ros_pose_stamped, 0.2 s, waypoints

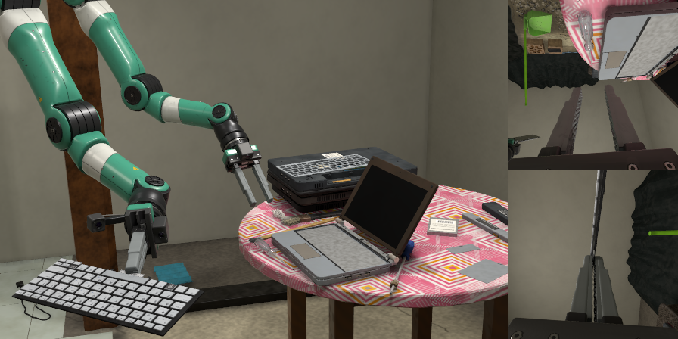R 363 -651 213, 17 -98 -12, 5 13 -99, 2. L 472 -66 124, 44 -64 -63, 84 54 4, 31. Base. Camera 669 -1518 621, -14 95 -28, 99 13 -3
right_pose: {position: {x: 0.3633, y: -0.6512, z: 0.2126}, orientation: {x: -0.037, y: 0.748, z: -0.658, w: 0.078}}
right_gripper: {position: 0.0019}
left_pose: {position: {x: 0.4722, y: -0.0657, z: 0.1236}, orientation: {x: 0.441, y: 0.788, z: -0.193, w: 0.384}}
left_gripper: {position: 0.0312}
base: {forward: 0.0000, left: 0.0000, turn_left: 0.000}

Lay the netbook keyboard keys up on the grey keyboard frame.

right_pose: {position: {x: 0.3632, y: -0.6509, z: 0.2130}, orientation: {x: -0.037, y: 0.747, z: -0.659, w: 0.078}}
right_gripper: {position: 0.0003}
left_pose: {position: {x: 0.4722, y: -0.0654, z: 0.1237}, orientation: {x: 0.441, y: 0.788, z: -0.193, w: 0.384}}
base: {forward: -0.0021, left: 0.0062, turn_left: 0.020}
